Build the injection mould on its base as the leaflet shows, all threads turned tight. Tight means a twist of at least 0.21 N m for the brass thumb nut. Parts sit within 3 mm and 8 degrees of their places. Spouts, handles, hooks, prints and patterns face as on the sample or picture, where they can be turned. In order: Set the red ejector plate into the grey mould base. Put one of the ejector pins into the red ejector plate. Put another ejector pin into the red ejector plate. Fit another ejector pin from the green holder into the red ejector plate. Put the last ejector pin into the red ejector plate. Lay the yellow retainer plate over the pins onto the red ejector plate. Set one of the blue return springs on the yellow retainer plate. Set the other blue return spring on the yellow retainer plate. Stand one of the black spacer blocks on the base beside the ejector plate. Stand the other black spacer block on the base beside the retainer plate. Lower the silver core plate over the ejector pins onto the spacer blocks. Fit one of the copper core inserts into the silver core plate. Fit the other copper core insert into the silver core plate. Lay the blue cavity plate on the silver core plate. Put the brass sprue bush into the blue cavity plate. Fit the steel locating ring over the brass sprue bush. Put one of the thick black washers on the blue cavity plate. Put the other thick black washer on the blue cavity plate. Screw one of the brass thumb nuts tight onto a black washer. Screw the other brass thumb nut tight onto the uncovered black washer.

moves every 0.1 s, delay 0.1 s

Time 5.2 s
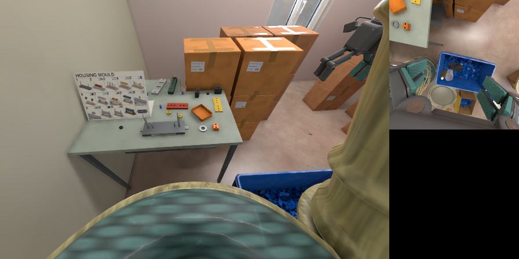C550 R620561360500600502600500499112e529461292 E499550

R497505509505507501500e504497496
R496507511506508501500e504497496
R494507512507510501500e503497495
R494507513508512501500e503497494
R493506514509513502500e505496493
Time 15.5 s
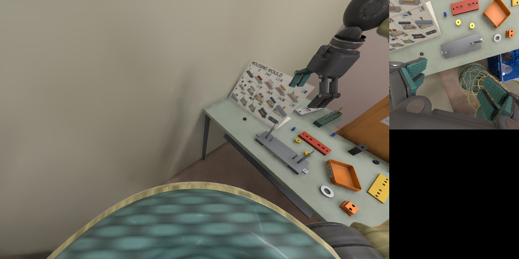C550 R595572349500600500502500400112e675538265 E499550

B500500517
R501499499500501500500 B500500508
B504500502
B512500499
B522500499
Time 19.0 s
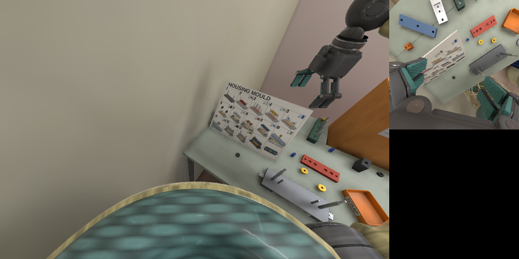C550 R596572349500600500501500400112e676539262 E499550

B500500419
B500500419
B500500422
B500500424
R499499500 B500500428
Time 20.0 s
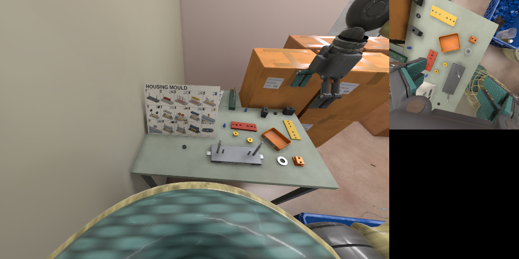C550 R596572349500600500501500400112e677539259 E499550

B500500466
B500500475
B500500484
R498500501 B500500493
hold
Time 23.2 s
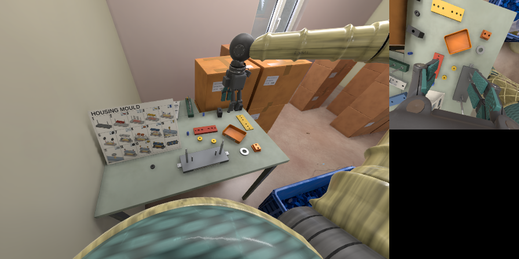C546 R537597387501600499526499403075e637520328 E487546

R476539514501501500500
R478540514501502501500
R477541513501503501500
R478541512
R480539512500502500500
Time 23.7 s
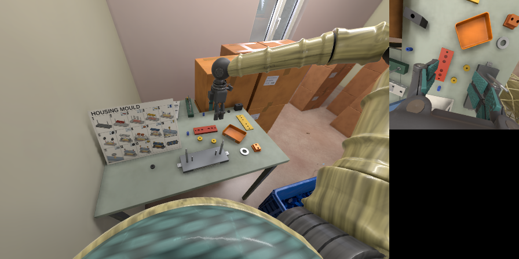C546 R525617394500600500523500403075e625521340 E487546

R483536512501502501500
R485533510501502501500
R489528508
R492524506
R494518503
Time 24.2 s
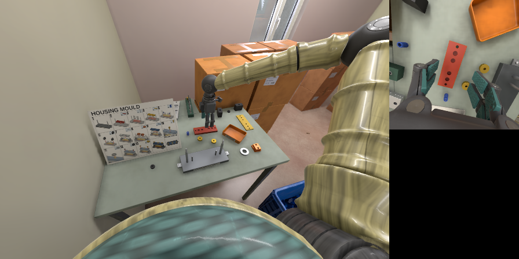C546 R516637400500600500520500402075e612527353 E487546

R497513502
R499508501
R500505500
R500502499500501500500
hold
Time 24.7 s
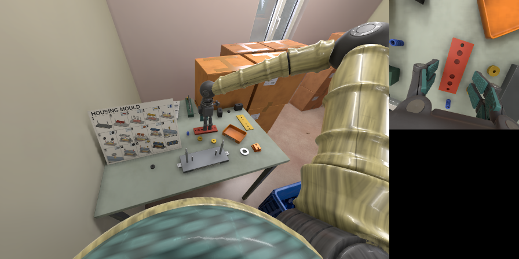C546 R514643401500600500520500402075e610529355 E487546

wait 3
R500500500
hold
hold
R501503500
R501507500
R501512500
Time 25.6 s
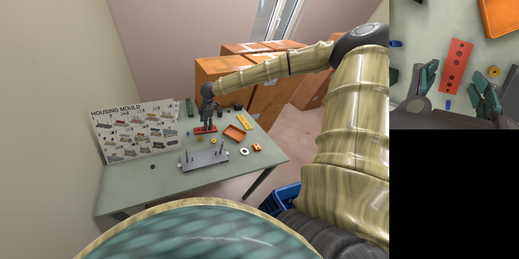C546 R515645401500600500519500402075e610530355 E487546

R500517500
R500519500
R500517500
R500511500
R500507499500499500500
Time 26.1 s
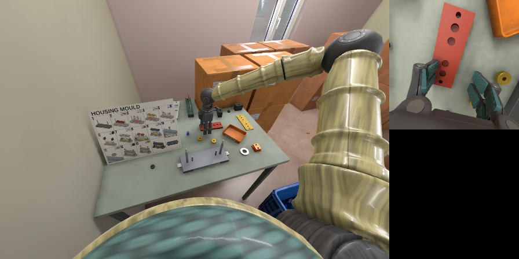C546 R515652401500600501519501402075e609533358 E487546

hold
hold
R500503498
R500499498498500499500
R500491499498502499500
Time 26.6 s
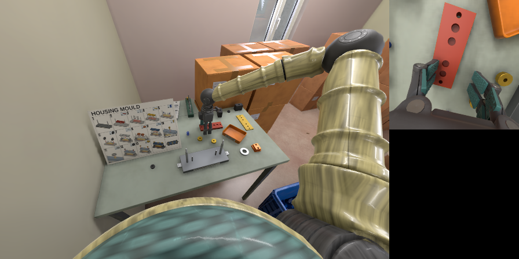C546 R515652401500600502519502402075e609533357 E487546

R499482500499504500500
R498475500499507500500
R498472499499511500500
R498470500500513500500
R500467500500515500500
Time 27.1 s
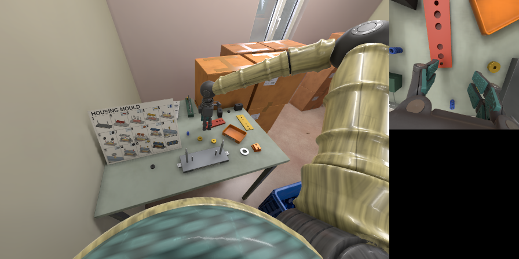C546 R515639401500600500503500400075e611526353 E487546

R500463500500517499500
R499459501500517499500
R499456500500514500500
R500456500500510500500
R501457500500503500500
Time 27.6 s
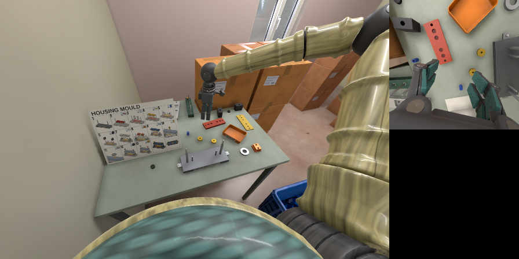C546 R515619401500600501477501403075e612518347 E487546

R500463500499496500500
R500473500499490500500
R501485500500485499500
R501497500500482499500
R500506499500482500500
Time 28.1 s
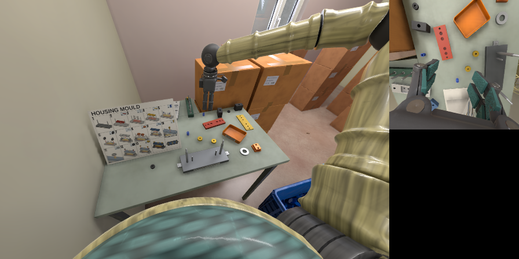C546 R515604401500600500496500400075e615514343 E487546

R500517499500483500500
R500527500500485500500
R500538500500489500500
R500544500500492500500
R500546499
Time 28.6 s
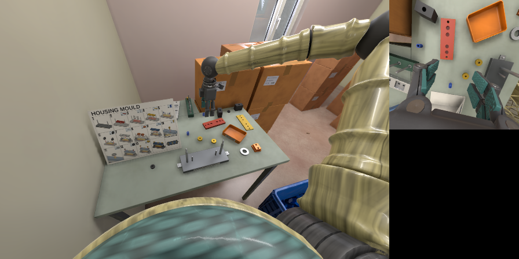C546 R515621401500600500521500402075e615522348 E487546

R499543499
R499537499500501500500
R499529499500502500500
R500522500
R499516500501501501500
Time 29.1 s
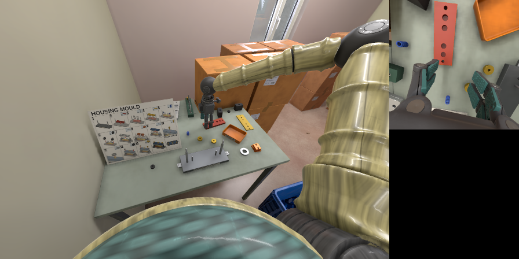C546 R515640401501600500520499402075e612528354 E487546

R499510500
R500505499
hold
R500500500
hold
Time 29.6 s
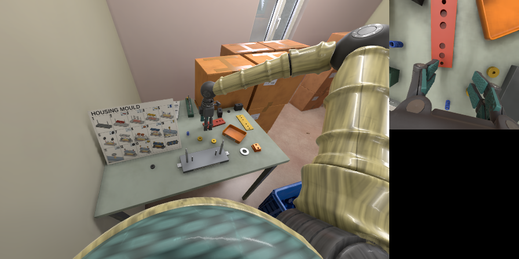C546 R515643401500600500520500402075e612530354 E487546

hold
R503497502500499500500
R507493505500498500500
R512489511500496500500
R517488517500494500500
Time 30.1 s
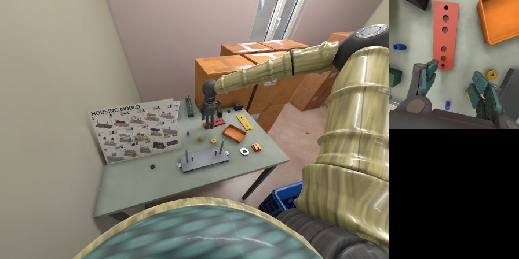C546 R518641403500600500522500402075e613530354 E487546

R521491521500492499500
R523496523500491499500
R520502521500492500500
R516507517500494500500
R510509511500496500500
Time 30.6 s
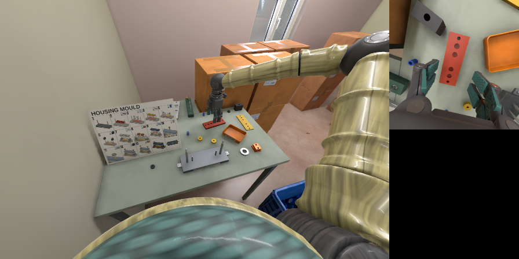C546 R529640415500600500537500407075e620534351 E487546

R505509506
R503507502
R501504500
R500502500
R498501500500499499500
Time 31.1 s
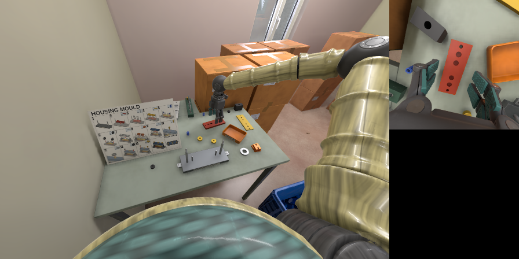C546 R531643417500600500538500408075e620536352 E487546

hold
hold
R500502499
R500506499
R499513499
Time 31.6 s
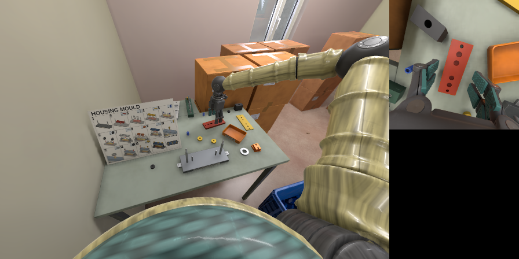C546 R531644417501600500539500408075e619536353 E487546

R498518499
R499519500500499501500
R500516500
R500512499
R499506500
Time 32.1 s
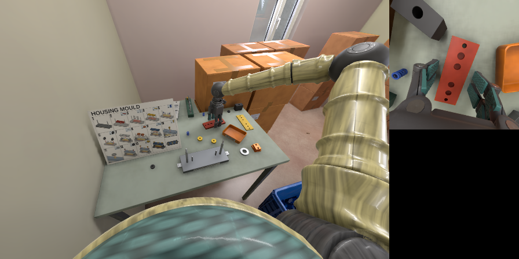C546 R531653416500600500540500408075e618539355 E487546

R499501500
hold
hold
R500500500
R500500500500500500470
hold
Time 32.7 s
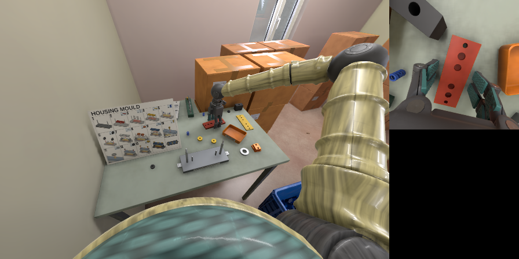C546 R531654416500600500540500408075e618540355 E487546

hold
hold
hold
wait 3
R499496499
R497491497
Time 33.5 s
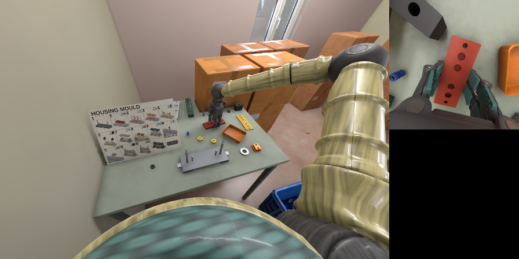C546 R531654416500600500540500408054e618540355 E487546

R493481492501501499500
R489473486501502499500
R486466481500503500500
R484463477499503500500
R484464474499503500500
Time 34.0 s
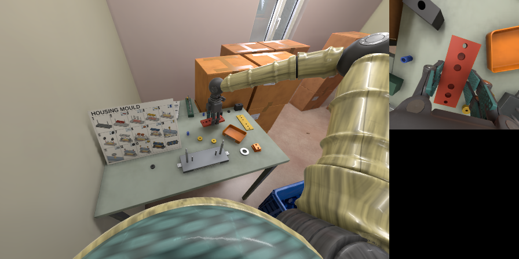C546 R525639408500600501536500407054e618532351 E487546

R483465470500503500500
R483467465500503500500
R483469461499503500500
R484473459499503500500
R484477457499504500500
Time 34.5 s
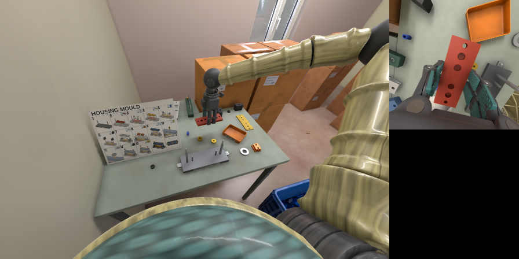C546 R517623391500600501531501405054e619523346 E487546

R485482455499504500500
R487487453500504500500
R489493452500503500500
R492498453499503500500e500493495
R495506454
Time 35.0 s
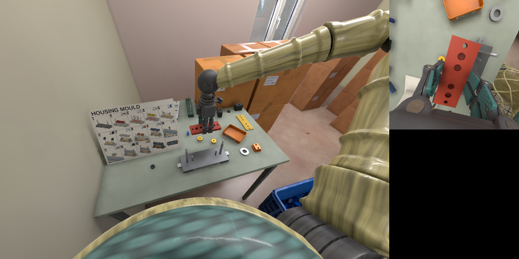C546 R510616366500600501525501403054e619514340 E487546

R498514455499501500500
R501520460
R504523466500499500500
R505524473499497501500
R504522480499497500500
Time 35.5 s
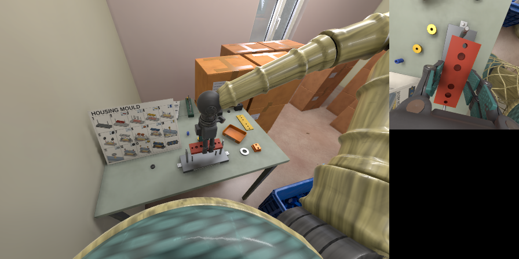C546 R511626344500600501524501403054e618513341 E487546

R503519487500498500500
R501515492500498500500
R501509495
R500505499
hold
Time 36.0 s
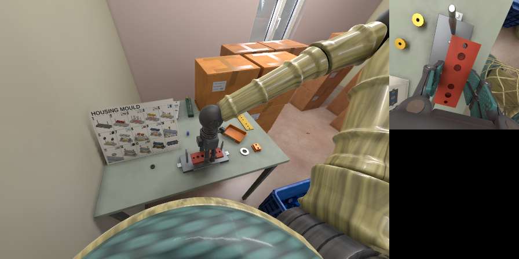C546 R512635339500600500528500404054e615516344 E487546

hold
R500499499
hold
R500499500
R499500504
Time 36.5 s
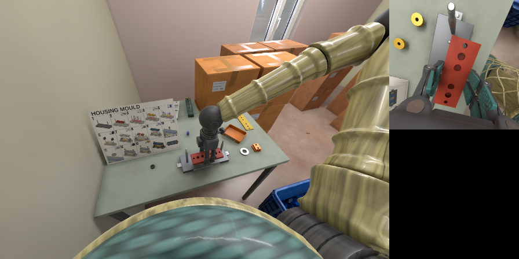C546 R512635339500600500528500404054e615516344 E487546

R498501507
R496503511
R496504513500499501500
R497506512
R498507508
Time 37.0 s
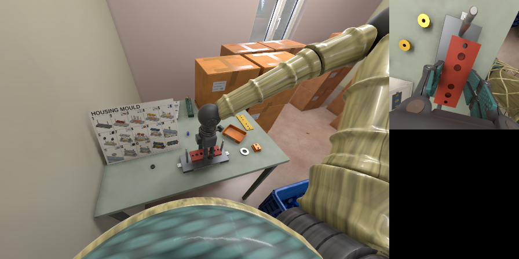C546 R511637344499600500528500404054e615517346 E487546

R498507504
R499505502500500500500
R500503500
R500502499
hold
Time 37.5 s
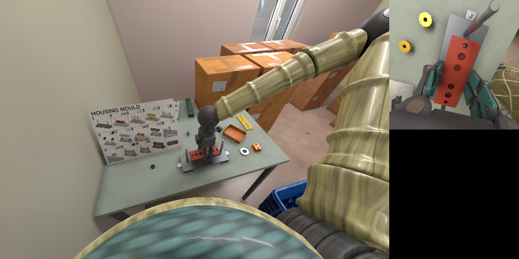C546 R510640346499600500528500404054e613519348 E487546

hold
hold
R500501499
R500504499
R500507499
R500509499
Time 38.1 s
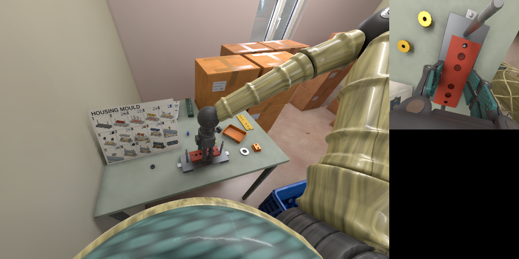C546 R510642346499600500529500404054e612520349 E487546

R500512499
R500513499e497510507
R500511499
R500508499
R500505499
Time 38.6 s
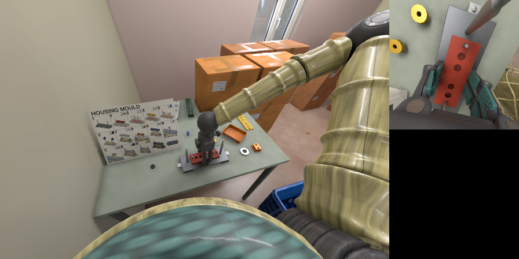C546 R510648346499600500528500404054e611524352 E487546

hold
R500501499
hold
hold
R500501499500500500516
hold
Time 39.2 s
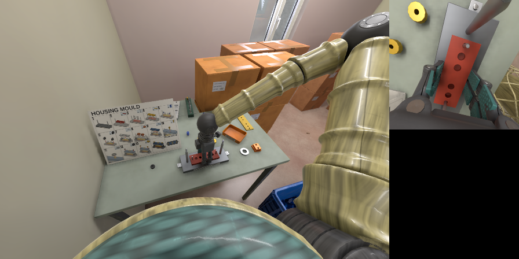C546 R510649346499600500528500404054e610524353 E487546

R500500500
R500499500
R500497500
R499494501
R499489506500503500500
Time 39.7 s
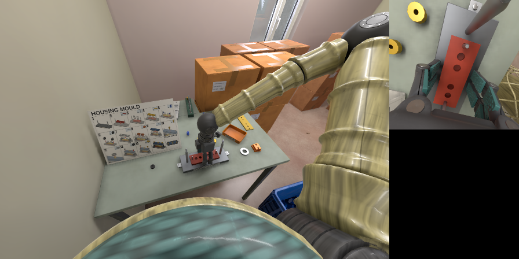C546 R510649346499600500528500404070e610524352 E487546

R498484514500507500500
R497480521500510500460
R496478528500513500460
R495478532500515500461
R494480535500516500500
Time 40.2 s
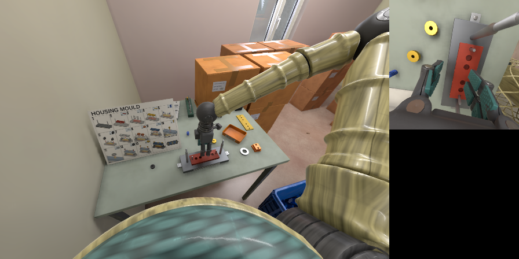C546 R509640355499600500514500401047e612520349 E487546

R493482537500517500500
R492483538500518499500
R492484539500517499500
R491484541501517500500
R492486541501517500500
